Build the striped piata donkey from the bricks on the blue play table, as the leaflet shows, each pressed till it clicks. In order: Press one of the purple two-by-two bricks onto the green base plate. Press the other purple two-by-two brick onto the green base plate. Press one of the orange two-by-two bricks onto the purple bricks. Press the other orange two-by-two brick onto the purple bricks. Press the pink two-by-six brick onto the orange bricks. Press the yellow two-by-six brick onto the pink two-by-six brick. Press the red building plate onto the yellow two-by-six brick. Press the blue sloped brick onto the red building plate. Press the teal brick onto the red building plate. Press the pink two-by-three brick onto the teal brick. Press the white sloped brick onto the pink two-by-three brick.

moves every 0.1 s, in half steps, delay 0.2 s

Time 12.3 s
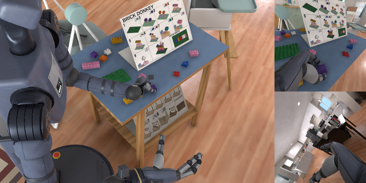C550 R529694359552493585586504449096t515488623i521606624m504606625r487607622l472604602e425753335 L517798505562575523536500407015t515475625i515435625m506456572r490460564l479461558e420760491

L472456513500496500500t504465486m500500497
L451454525500494500500m500500497r500500497
L428462535500490500500m500500497r500500497l500500498e443500527
L413474541500488500500
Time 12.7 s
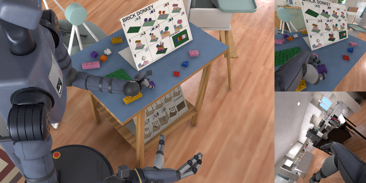C550 R529694359552493585586505449096t515488623i521606624m504606625r487607622l472604602e425753335 L513791507561575524537500407014t515474624i516435625m506456568r490460561l479461555e417760491

L408486544500488500500m500500497r500499497l500499498
L408494544500488500500
L408502542502486500500e421484522
L410510542502486500500m500499498r499499499l500499499e424480524
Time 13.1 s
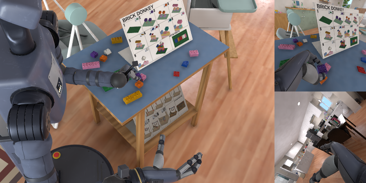C550 R529694359552493585586504449096t515488623i521606624m504606625r487607622l472604602e425753335 L495785516559575529545499410014t515474624i516435625m506456565r490460558l479460553e403760497

L419520539500490500500
L434528532500492500500
L459534519500494502500r500499499l500499499
L482534509
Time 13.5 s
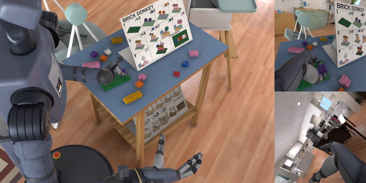C550 R529694359552493585586504449096t515488623i521606624m504606625r487607622l472604602e425753335 L476788525557575534552499414015t515474624i516435625m506455563r490459557l479459552e386756501

L497520503
hold
L500500500
hold
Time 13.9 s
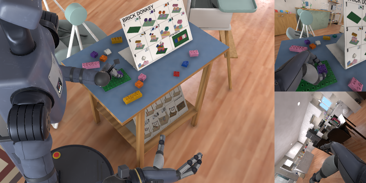C550 R529694359552493585586505449096t515488623i521606624m504606625r487607622l472604602e425753335 L473794527555575535553500415015t515474624i516435625m506455563r490458556l478458551e381754501

hold
L498504500498496499500
L498508500497494497500
L498508500
L498506500
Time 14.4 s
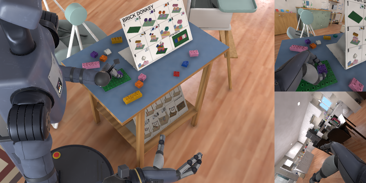C550 R529694359552493585586504449096t515488623i521606624m504606625r487607622l472604602e425753335 L472794527555575535555499416015t515474624i516435625m506455563r490458556l478458551e381754501

L500508500
L500510500
L500512498
L500518500e501500506
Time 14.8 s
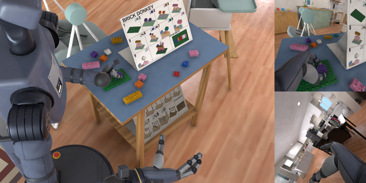C550 R529694359552493585586504449096t515488623i521606624m504606625r487607622l472604602e425753335 L472796527556575536556498417014t515474624i516435625m506455563r490458556l478458551e381754500

L500522500
L500522500
L500524500
L502520500
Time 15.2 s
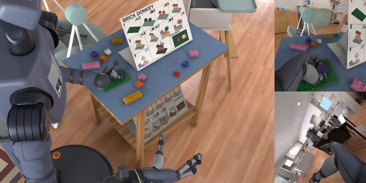C550 R529694359552493585586504449096t515488623i521606624m504606625r487607622l472604602e425753335 L472797527556574536556498417014t517474624i516435625m506455563r490458556l478458551e381754501

L502510500
L502500501
L500500500
L500502500
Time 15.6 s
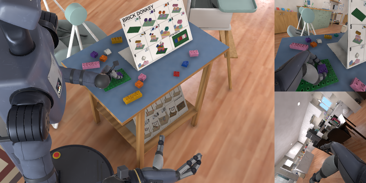C550 R529694359552493585586505449096t515488623i521606624m504606625r487607622l472604602e425753335 L472797527556574536556498417014t517474624i517435625m506455563r490458556l478458551e381754500

L500502500498500500500
hold
hold
Lt503473491i504527490r500499500
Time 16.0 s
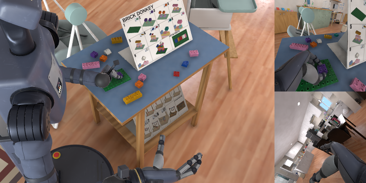C550 R529694359552493585586504449096t515488623i521606624m504606625r487607622l472604602e425753335 L472797527556575535556498417015t516474624i516435625m506455563r490458556l478458551e381754500

L500500500t501490498i501510498
Lt499501500i497499500r500501500
Lt498503500i489498499r500501500
Lt500504500i497498499
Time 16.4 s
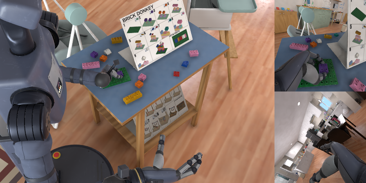C550 R529694359552493585586504449096t515488623i521606624m504606625r487607622l472604602e425753335 L472796527556575535556497417015t516474624i524434627m506455563r490457556l478458551e381754500

Lt500504500i499497500
Lt500508500i499490500m500501505r500500503l500501503
L500498500t500502500i499496500m500501506r500501503
L500484500500502500500t500508500i499490500m500500506r500501507l501502506
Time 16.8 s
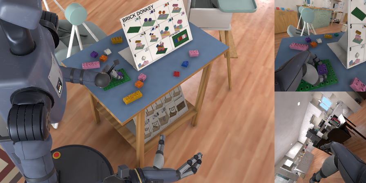C550 R529694359552493585586504449096t515488623i521606624m504606625r487607622l472604602e425753335 L472797527556575535556498417021t515479624i517430626m506455563r490458556l478458551e381754500

L497464503500504500500t500507500i499493500m500500506l500501503
L479458522503514497500t500506500m500500506e459472540
L460460543504524493500r500500502l500500502e425444569
L450470554506532490500r500500502e409420579
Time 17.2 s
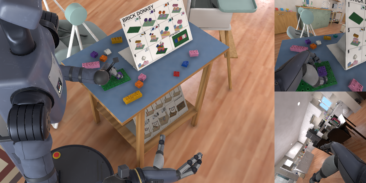C550 R529694359552493585586505449096t515488623i521606624m504606625r487607622l472604602e425753335 L472792528557575534553497415035t515487624i515419626m506456571r490460563l478460556e380754501

L450480554507534486500r500500502e406410561
L453488549506532484500l500500502e408412528
L454492547506532482500r500500501e417422497
L456496546506532482500l501500501e427432480
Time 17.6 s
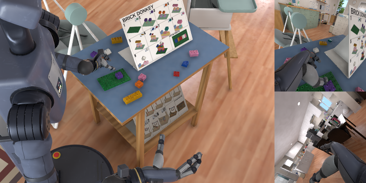C550 R529694359551493585586504449096t515488623i521606624m504606625r487607622l472604602e425753335 L462786538569569522532498405037t515489624i515418626m506456574r490460565l478460558e363739516

L455498549504532484500e438444467
L455498549503534487500e450456457
L455500551502536491500e463472452
L453502551501536498500e477486458
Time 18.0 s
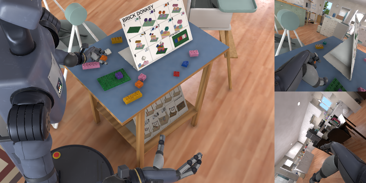C550 R529694359552493585586504449096t515488623i521606624m504606625r487607622l472604602e425753335 L453784548580559505508498400037t515489624i515418626m506456574r490460566l479460559e347724513

L453502551500536502500e488494476
L455502551501536506500e494492501
L460502552504534507500e501490518
L458506552502534510500e507494529
